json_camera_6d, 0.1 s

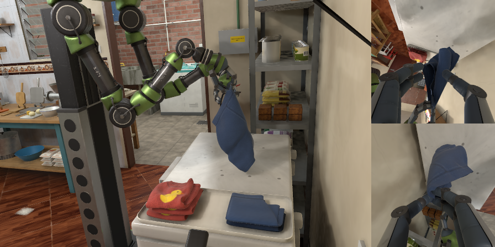R 174 -140 1157, 52 75 41, -84 36 41, 0, tips 0 -9 145, 12 6 147, -12 4 147. L 185 -107 1353, -15 87 -47, 99 11 -11, 36, tips 0 27 146, 12 -27 146, -12 -27 146. Base. Camera 598, -9 -95 -30
{"right": {"position": [0.174, -0.140, 1.157], "rotation": [-0.161, 0.553, -0.817, -0.840, 0.358, 0.408], "gripper": 0.000, "thumb": [0.000, -0.009, 0.145], "index": [0.012, 0.006, 0.147], "middle": [-0.012, 0.004, 0.147]}, "left": {"position": [0.185, -0.107, 1.353], "rotation": [0.045, 0.486, 0.873, 0.987, 0.113, -0.113], "gripper": 0.036, "thumb": [0.000, 0.027, 0.146], "index": [0.012, -0.027, 0.146], "middle": [-0.012, -0.027, 0.146]}, "base": [0.000, 0.000, 0.000]}

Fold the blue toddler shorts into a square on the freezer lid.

{"right": {"position": [0.174, -0.140, 1.157], "rotation": [-0.160, 0.553, -0.817, -0.840, 0.359, 0.408], "gripper": 0.000, "thumb": [0.000, 0.002, 0.141], "index": [0.012, -0.003, 0.143], "middle": [-0.012, -0.005, 0.143]}, "left": {"position": [0.172, -0.099, 1.339], "rotation": [-0.008, 0.512, 0.859, 0.997, 0.069, -0.032], "gripper": 0.029, "thumb": [0.000, 0.023, 0.146], "index": [0.012, -0.022, 0.146], "middle": [-0.012, -0.022, 0.146]}, "base": [0.000, 0.000, 0.000]}
